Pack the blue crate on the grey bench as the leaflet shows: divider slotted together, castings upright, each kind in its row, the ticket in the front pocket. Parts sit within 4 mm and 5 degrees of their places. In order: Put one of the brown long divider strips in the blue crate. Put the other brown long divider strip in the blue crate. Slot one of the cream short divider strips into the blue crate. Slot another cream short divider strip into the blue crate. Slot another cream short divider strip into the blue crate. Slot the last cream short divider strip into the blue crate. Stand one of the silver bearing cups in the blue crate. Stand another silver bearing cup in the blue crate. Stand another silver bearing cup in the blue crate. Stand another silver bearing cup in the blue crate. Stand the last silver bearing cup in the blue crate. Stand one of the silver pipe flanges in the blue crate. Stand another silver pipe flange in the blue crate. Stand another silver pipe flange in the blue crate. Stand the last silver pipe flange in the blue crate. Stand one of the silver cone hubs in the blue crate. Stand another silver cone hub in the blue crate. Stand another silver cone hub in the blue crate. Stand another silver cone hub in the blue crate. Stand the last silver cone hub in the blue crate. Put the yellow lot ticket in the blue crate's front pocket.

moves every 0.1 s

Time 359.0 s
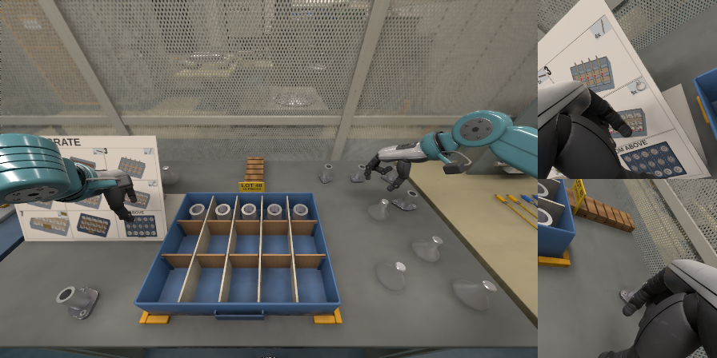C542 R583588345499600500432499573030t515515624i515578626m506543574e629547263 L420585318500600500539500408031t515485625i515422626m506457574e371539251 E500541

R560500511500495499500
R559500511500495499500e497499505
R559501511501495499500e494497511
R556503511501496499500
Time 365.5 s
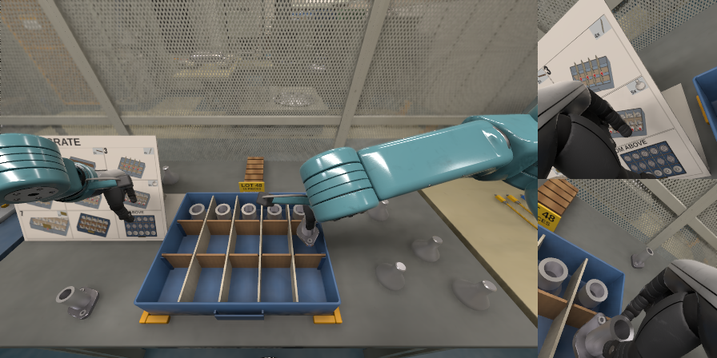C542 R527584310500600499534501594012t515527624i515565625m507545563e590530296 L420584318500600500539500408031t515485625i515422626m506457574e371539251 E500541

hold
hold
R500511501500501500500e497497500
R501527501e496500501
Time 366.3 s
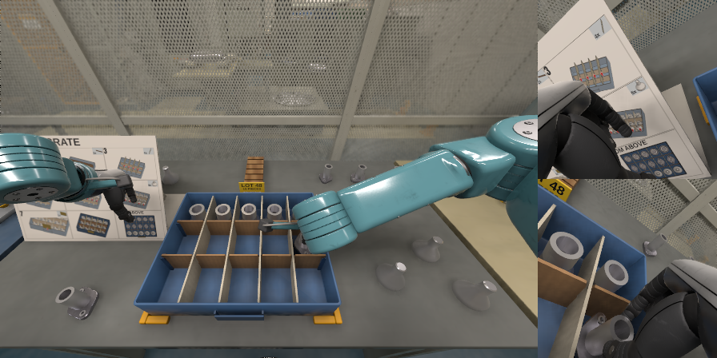C542 R527603311500600500535500594012t515527624i515565625m507545563e588537297 L420584318500600500539500408031t515485625i515422626m506457574e371539251 E500541

R500517499
R500507500
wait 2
Rt500508498i501492498
R500500500t500502500i500498500
Rt500499500i500501500
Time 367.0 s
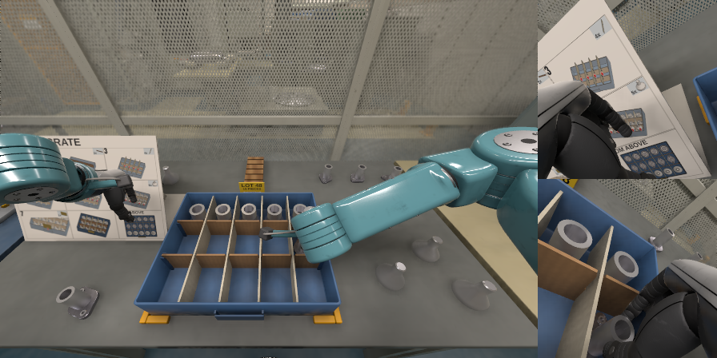C542 R527607311500600500535500594013t515527624i515565625m507545563e587540298 L420585318500600500539500408031t515485625i515422626m506457574e371539251 E500541

Rt500499500i500501500
Rt500498500i500502500
R501497500t500498500i500502500
R500485500t500497500i500503500
R501471501t500498500i500503500m500499503
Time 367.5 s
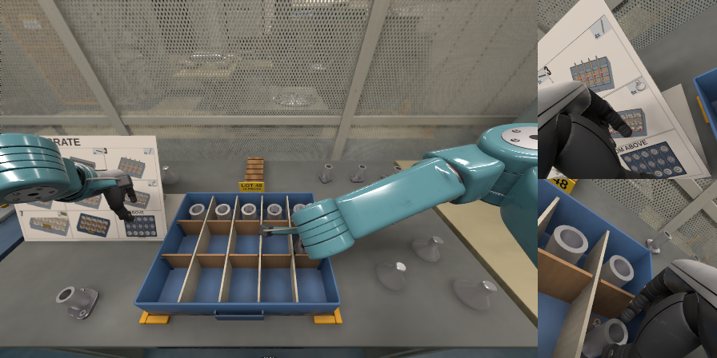C542 R527605311500600500535499594018t515524624i515568625m507545563e588538298 L420584318500600500539500408031t515485625i515422626m506457574e371539251 E500541

R504461505m500500506e509474494
R510459511500501500500i500502500m500500506e515474491
R521471524499502500500m499500506e525483486
R531486537499503500500m500500502e529493484
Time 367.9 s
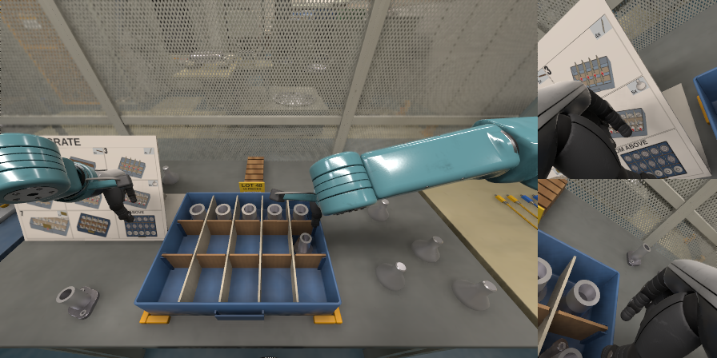C542 R532589316500600500537500593020t515523624i515571625m507544570e595529294 L421585318500600500539500408031t515485625i515422626m506457574e371539251 E500541

R538495544500504500500m500500502
R541500546500504500500m500500502 L500501500500500500500
R542500548501504500500m500500503
R542500548501504500500
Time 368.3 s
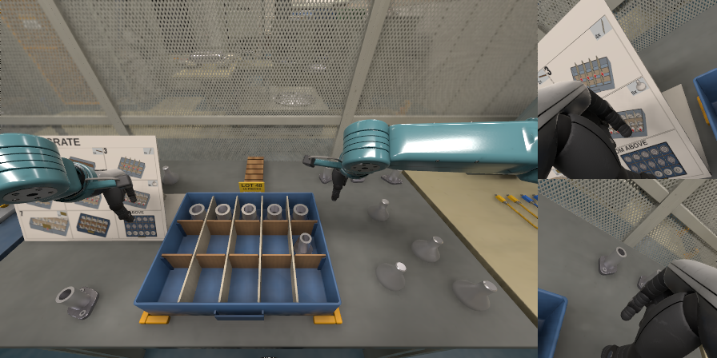C542 R549588336500600499542501591020t515522624i515572625m506544573e607530287 L420584318500600500539500408031t515485625i515422626m506457574e371539251 E500541

R542500548501504500500m500500502e511502492
R541501548501504500500e504501497
R541500548501505500500
R541501547501504500500
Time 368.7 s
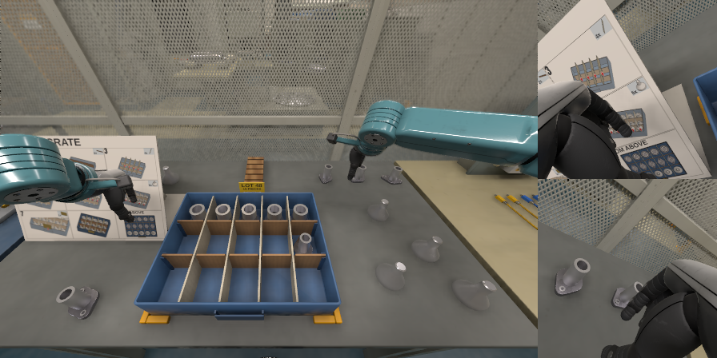C542 R570588359500600499549501587020t515522624i515572625m507543574e609532285 L420585318500600500539500408031t515485625i515422626m506457574e371539251 E500541

R541501548501504500500
R541500548501504500500
R540500547501504499500
R538502545501504499500
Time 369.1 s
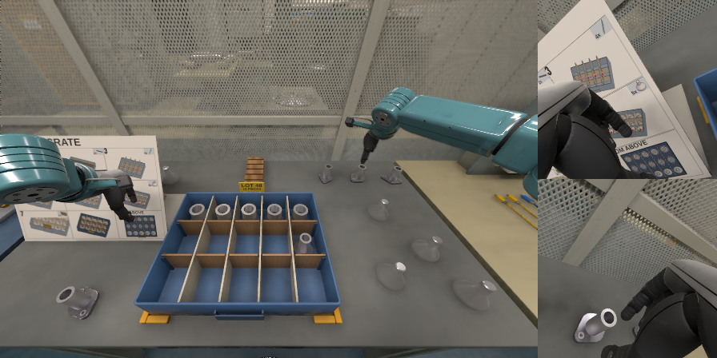C542 R588588380500600499554501584020t515522624i515572625m507543574e603535290 L420584318500600500539500408031t515485625i515422626m506457574e371539251 E500541

R529511535501503499500
R518522523501502500500
R508527512
R502526505e492511504
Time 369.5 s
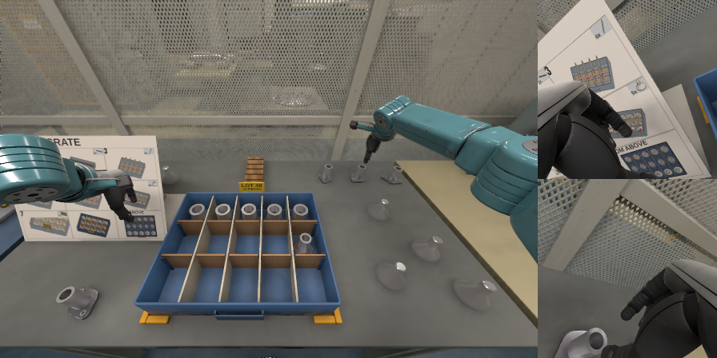C542 R595596388499600499556502583020t515522624i515572625m507543574e594542295 L420585318500600500539500408031t515485625i515422626m506457574e371539251 E500541

R499517502
hold
hold
R499500500
R499501500t500498500i500502500
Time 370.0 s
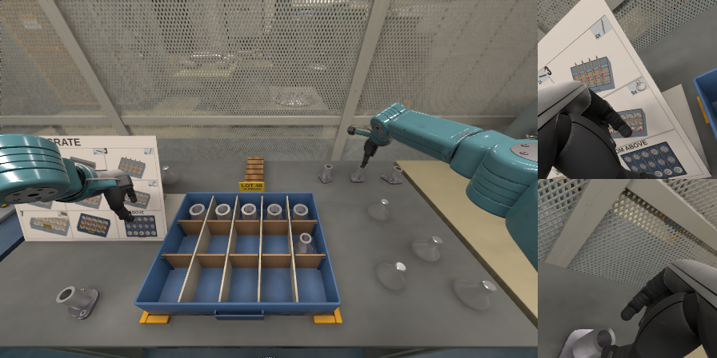C542 R595600388500600499556501583020t515522624i515572625m507543574e593543296 L420585318500600500539500408031t515485625i515422626m506457574e371539251 E500541

R499509500t500496500i500503500
R499518500501501499500
R499520500
R499517499
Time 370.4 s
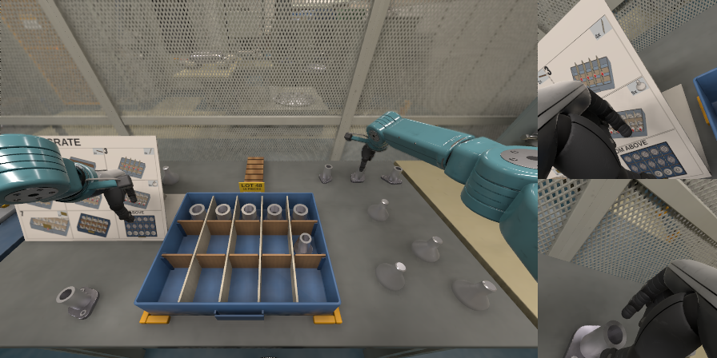C542 R594606388501600500557500582025t515519624i515574625m507544574e592546296 L420585318500600500539500408031t515485625i515422626m506457574e371539251 E500541

R500509499
hold
hold
hold
Rt500506500i500495500
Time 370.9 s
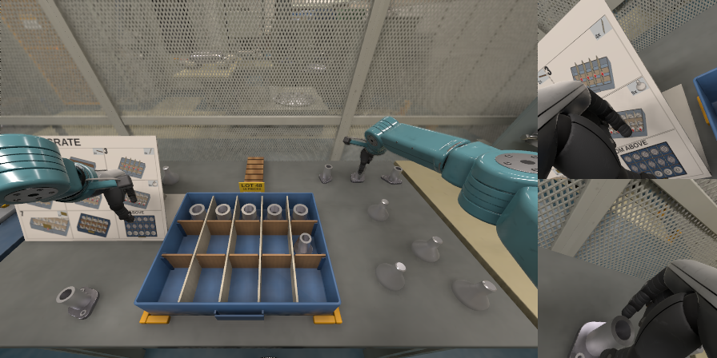C542 R594608388501600500557499582025t515519624i515574625m507544574e592547296 L420585318500600500539500408031t515485625i515422626m506457574e371539251 E500541

hold
Ri500495500
Rt500504500i500495500
Rt500504500i500495500
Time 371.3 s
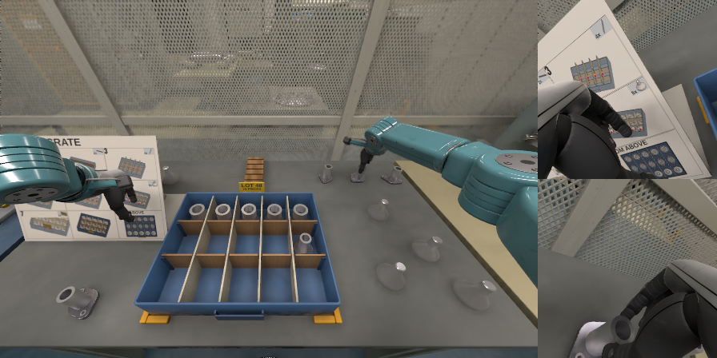C542 R594608388501600500557499582015t515525624i515568626m507544574e592547296 L420585318500600500539500408031t515485625i515422626m506457574e371539251 E500541

Rt500504500i500494500
Rt500501500i500497500
Rt501504499i501495499m500500499
Rt501509498i501490497m500500497
Rt501513497i502487496
R500493500m500500497
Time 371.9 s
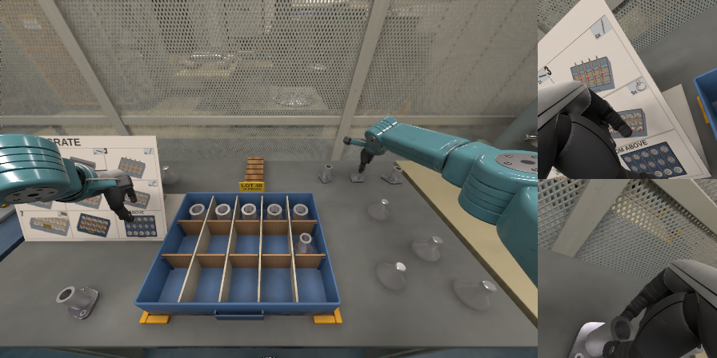C542 R594608388501600500557499582013t515527624i515565625m507544573e592547296 L420585318500600500539500408031t515485625i515422626m506457574e371539251 E500541

R500479500t501514496i502487496m500500497
R500462500m500500497
R498449500m500500497
R493449496500498500500e507473496
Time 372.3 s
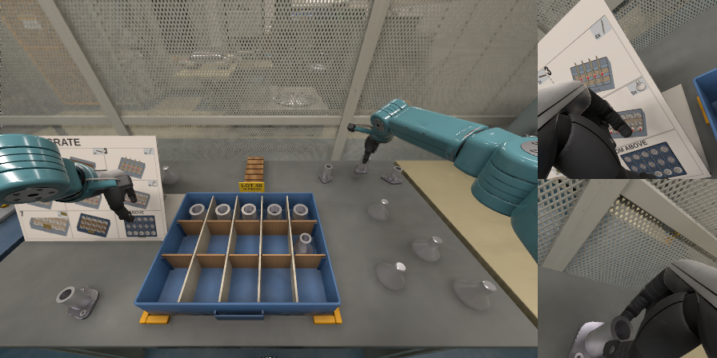C542 R594597388501600501557499582012t515527624i515565625m507544569e594541295 L420585318500600500539500408031t515485625i515422626m506457574e371539251 E500541

R482459487499495500500t501513497m500500497e513474492
R471474478499493500500e518480489
R459488470500490500500m500500497e521488487
R451497464500488501500e520493487
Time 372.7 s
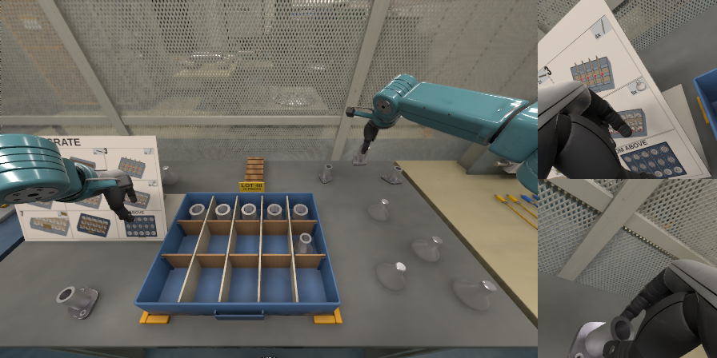C542 R585582381501600501550499587012t515527624i515565625m507544566e601532291 L420585318500600500539500408031t515485625i515422626m506457574e371539251 E500541

R448500462499487501500m500501498e513495491
R448500462499486500500e507493494
R448500462499486500500
R448500462499487501500
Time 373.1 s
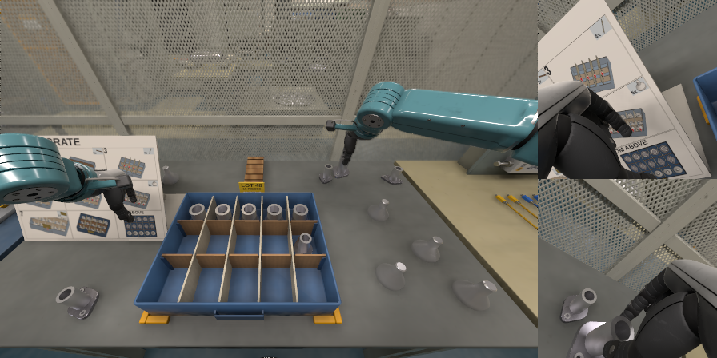C542 R560581363501600501529499596013t515527624i515565625m507545564e605529287 L420584318500600500539500408031t515485625i515422626m506457574e371539251 E500541

R447500462499487501500
R447500462499486501500
R448501463498486500500e485493508
R448501463498487500500e480492510
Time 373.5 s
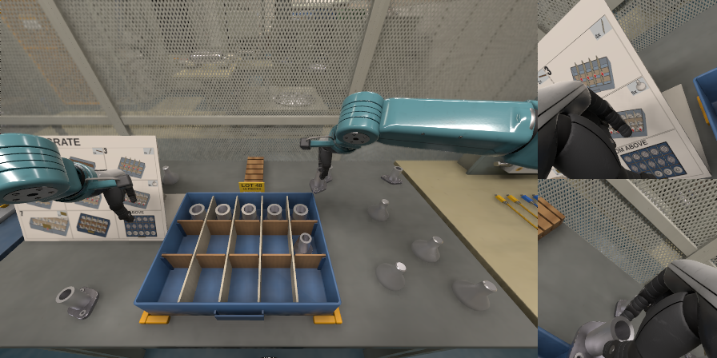C542 R538581347501600501510499600013t515527624i515565625m507545563e601527290 L420584318500600500539500408031t515485625i515422626m506457574e371539251 E500541

R448500462499487501500e477495511
R448499462500487501500e474497512
R449500463500487500500e470494512
R449500463499487500500
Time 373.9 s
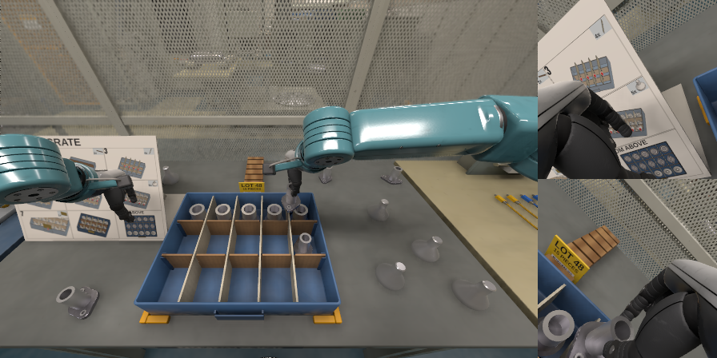C542 R516582331501600500490500600013t515527624i515565625m507545563e590525295 L420585318500600500539500408031t515485625i515422626m506457574e371539251 E500541

R448499463499487501500
R451500464499487501500
R455500467500488500500
R464502474500490500500e468496504
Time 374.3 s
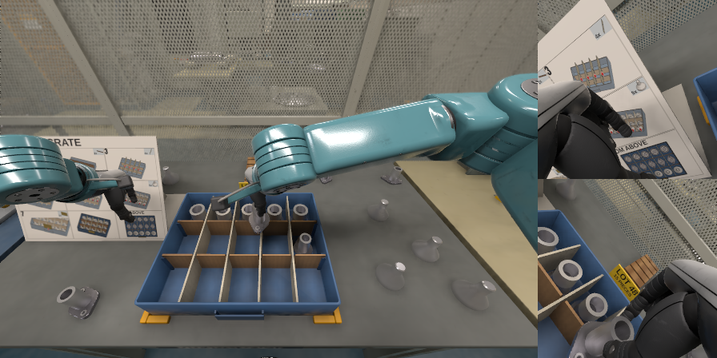C542 R494582315500600500472500596013t515527624i515565625m507545563e574525299 L420585318500600500539500408031t515485625i515422626m506457574e371539251 E500541

R477507483500494501500
R489509492499497501500
hold
R500501500500500500500
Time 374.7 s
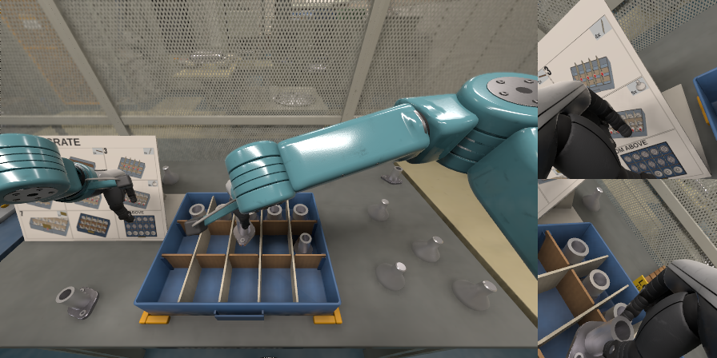C542 R488584311500600499466501594013t515527624i515565625m507545563e568525300 L420584318500600500539500408031t515485625i515422626m506457574e371539251 E500541

hold
hold
R499511500
R499523501500499500500
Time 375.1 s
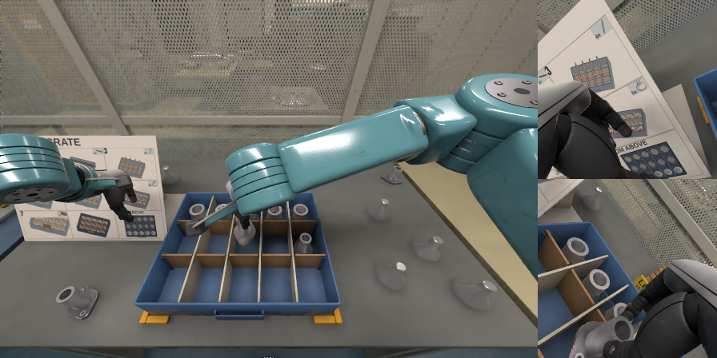C542 R488584311500600500466500594013t515527624i515565625m507545563e568526300 L420584318500600500539500408031t515485625i515422626m506457574e371539251 E500541

R499530501
R500532500
R500531499
R500529500e497515502
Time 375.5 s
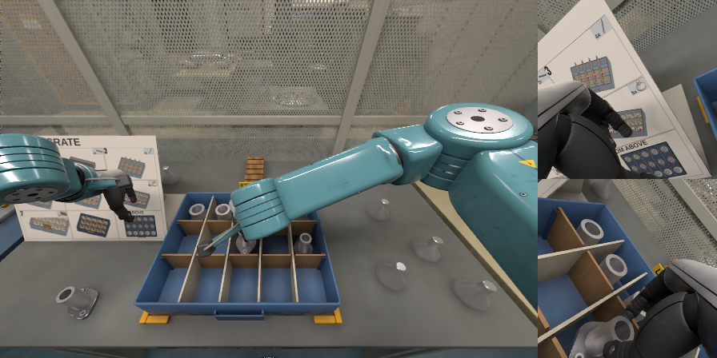C542 R487599311500600500465500594013t515527624i515565625m507545563e567535302 L420584318500600500539500408031t515485625i515422626m506457574e371539251 E500541

R500524500
R500518500
R500509500
hold
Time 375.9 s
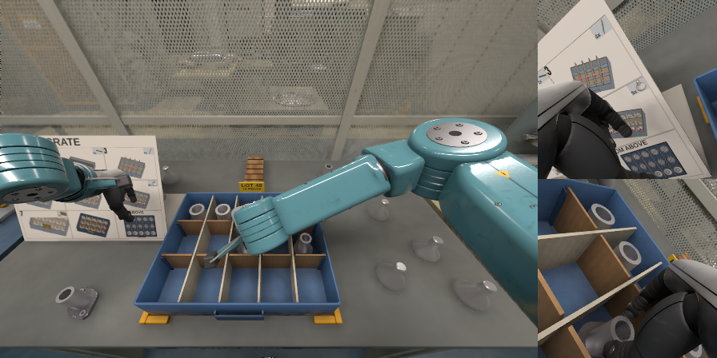C542 R487607311500600500465500594013t515527624i515564625m507545563e566539302 L420584318500600500539500408031t515485625i515422626m506457574e371539251 E500541

hold
Rt500511498i501491498m500500499
R500500500t500504499i500497499m500500499
Rt500499500i500501500m500500501
Ri500501500m500500501
Rt500498500i500501500
R500498500t500498500i500502500
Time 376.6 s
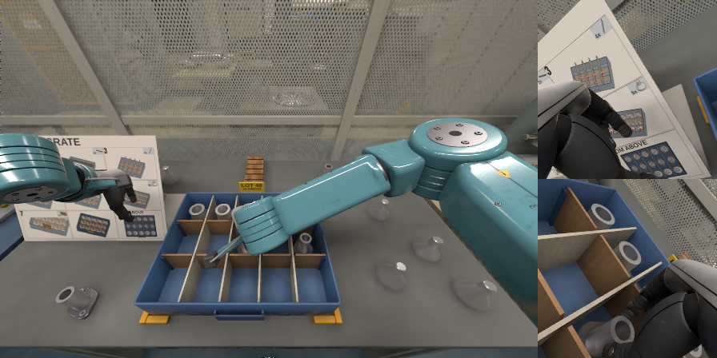C542 R487607311500600500465500594016t515525624i515567625m507545564e566539302 L420584318500600500539500408031t515485625i515422626m506457574e371539251 E500541

R500484500t500496500i500504500
R501469501
R506460505500501500500t500498500m500499505e509473496
R512460512500502500500m500498507
